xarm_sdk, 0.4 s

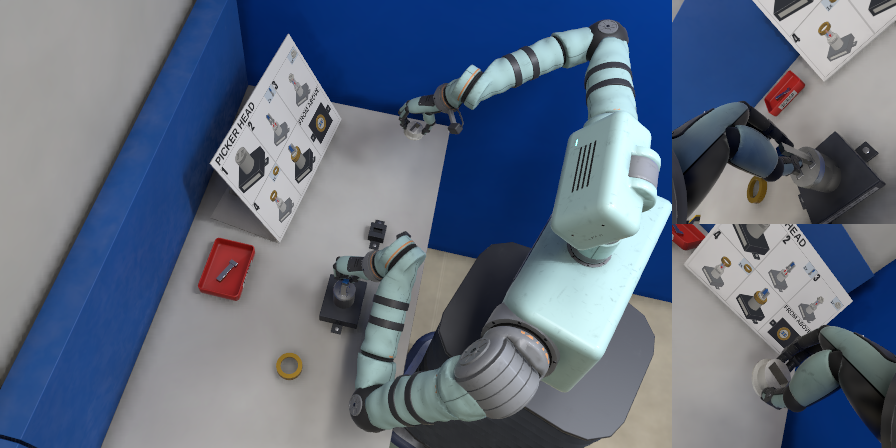R 449 -273 218, 0 0 -100, 99 16 0, 31, tips 12 18 104, 17 62 105, 3 61 105. L 390 104 123, 5 3 -100, -93 -37 -6, 4, tips 13 -27 104, 13 -50 105, 6 -38 53. Base. Camera 117 615 1397, 25 -42 -87, -83 -56 3
right.set_servo_cartesian([449.3, -273.3, 217.7, 179.9, 0.1, 99.5])
right.set_gripper_position(326)
right.move_thumb(12.4, 17.7, 104.1)
right.move_index(17.4, 61.9, 105.0)
right.move_middle(3.3, 60.5, 104.7)
left.set_servo_cartesian([389.6, 103.9, 123.4, -176.5, 0.6, -68.2])
left.set_gripper_position(44)
left.move_thumb(12.9, -27.1, 104.0)
left.move_index(13.2, -49.9, 105.2)
left.move_middle(5.7, -37.7, 53.0)
base.move(0.0, 0.0, 0.0)

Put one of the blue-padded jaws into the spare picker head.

right.set_servo_cartesian([438.0, -204.4, 216.2, 179.9, 0.0, 100.0])
right.set_gripper_position(167)
right.move_thumb(13.3, 35.6, 100.2)
right.move_index(17.2, 49.6, 102.2)
right.move_middle(3.6, 55.4, 103.4)
left.set_servo_cartesian([389.9, 104.6, 142.3, -176.5, 0.5, -68.2])
left.set_gripper_position(147)
left.move_thumb(12.8, -20.7, 104.0)
left.move_index(12.3, -57.3, 105.1)
left.move_middle(5.7, -37.7, 56.0)
